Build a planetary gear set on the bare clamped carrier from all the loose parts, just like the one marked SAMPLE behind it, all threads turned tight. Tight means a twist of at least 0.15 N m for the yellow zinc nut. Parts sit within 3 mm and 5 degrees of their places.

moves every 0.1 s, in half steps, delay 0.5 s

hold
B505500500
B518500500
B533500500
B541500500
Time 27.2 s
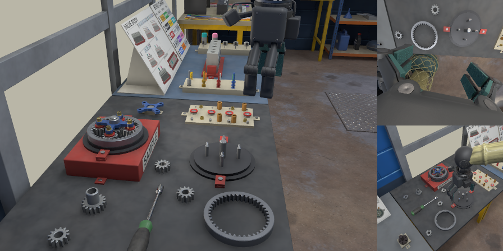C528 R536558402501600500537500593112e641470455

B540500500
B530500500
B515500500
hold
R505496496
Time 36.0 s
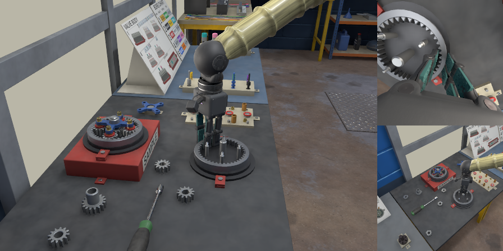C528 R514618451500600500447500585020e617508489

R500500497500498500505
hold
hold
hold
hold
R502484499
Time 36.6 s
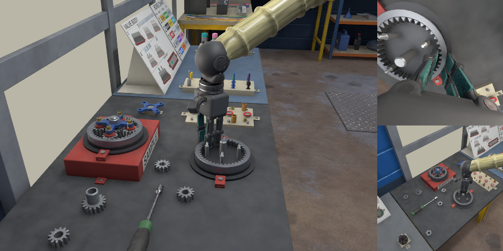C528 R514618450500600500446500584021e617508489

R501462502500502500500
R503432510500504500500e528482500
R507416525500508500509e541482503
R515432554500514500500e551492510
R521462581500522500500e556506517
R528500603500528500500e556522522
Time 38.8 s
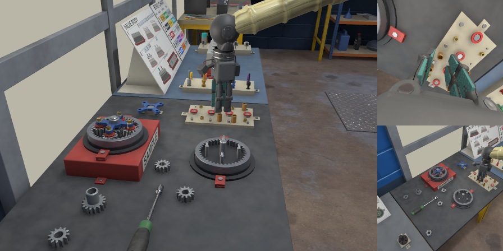C528 R526609491500600500482500598034e641514497

R500512500500500500497
R500524500
R500530500
R500528500
R499516498
hold
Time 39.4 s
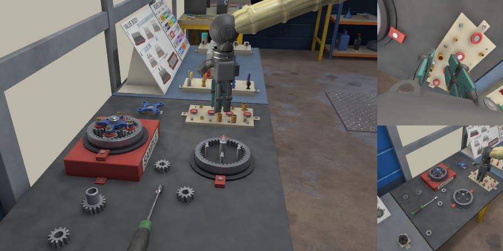C528 R525609491500600500482500598034e641514496

R500498497
R502498499500500500469
hold
hold
hold
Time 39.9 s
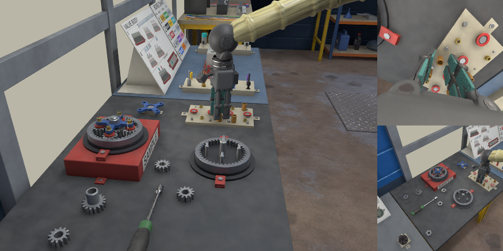C528 R525615491500600500482500598031e639515497

hold
hold
R500486497
R499468493e510494500
R499452476501502502500e509486495
R497446451500504500500e504474489
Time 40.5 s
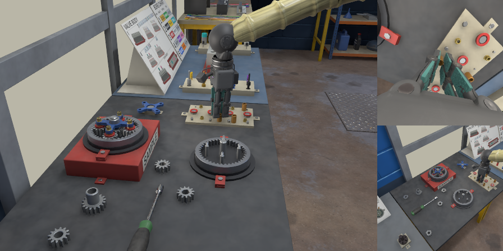C528 R525615491500600500482500598011e639515497

R494454418500504500500e492466483
R492468394500504500500e477462480
R493476381500506500500e469460476
R493480378499506498500e465460475
R492480377499506498500e459460471
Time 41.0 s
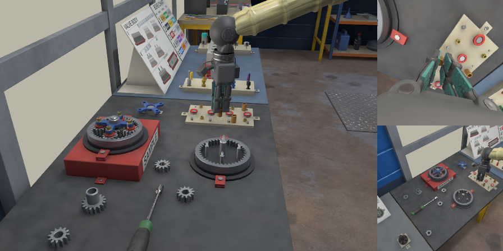C528 R525608488500600500483500599011e640513496

R492480377497506500500e454458468
R493480378497506500500e454458465
R492482384498504501500e452460462
R493494404498504501500e456470466
R494506425e460480475
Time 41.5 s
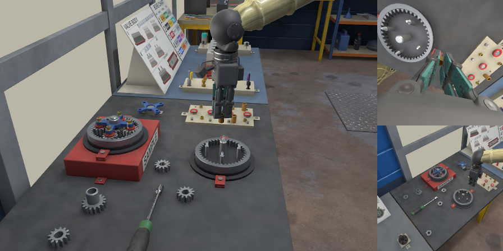C528 R523600459500600501488499599011e634503491

R496520457497502500500e470496488
R499526483e483504498
R499520496e491508502
hold
hold
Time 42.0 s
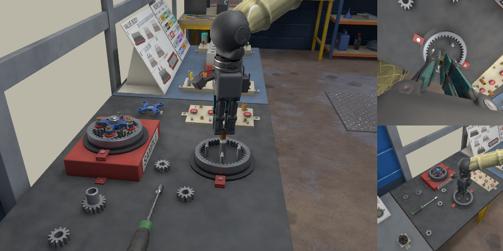C528 R521597430500600501492499600011e622492481

hold
R500510500
R500524500
R499538498
R499544498e480514503
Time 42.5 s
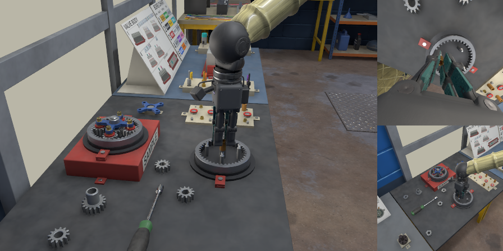C528 R521601426500600500493500600011e617492479

R500544500e481516505
R500536500e485514504
R502522499e491510502
hold
hold
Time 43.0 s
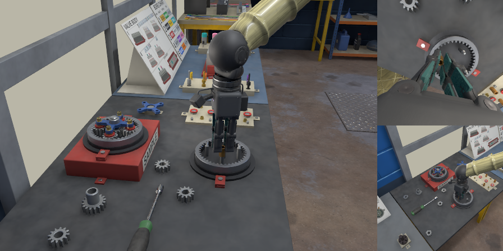C528 R521607426500600500493500600011e615493479

hold
R500500500500500500511
hold
hold
hold
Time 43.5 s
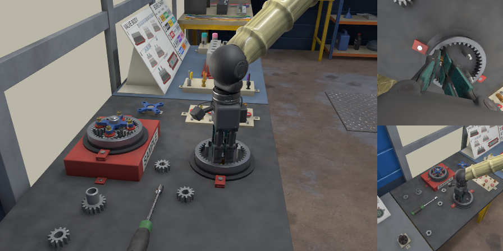C528 R521614426500600500493500600011e612496480

hold
hold
R500482500
R501462504
R506440521e541488506
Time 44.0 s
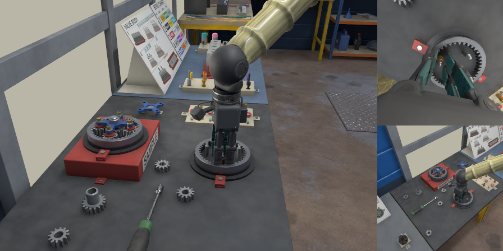C528 R521614426500600500493500600022e612496480

R512434541500500500512e559496517
R520454576e572512530
R526486607e577530539
R530510622e575544543
R531520629e571550541
R532524630e568552538
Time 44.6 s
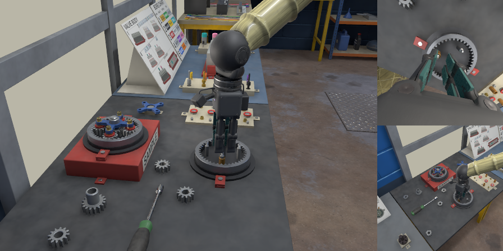C528 R522604429500600500493500600022e616494481

R532524628e564552533
R531524623e557548527
R528522613e547542521
R520516584e531530514
R513510551e519518508
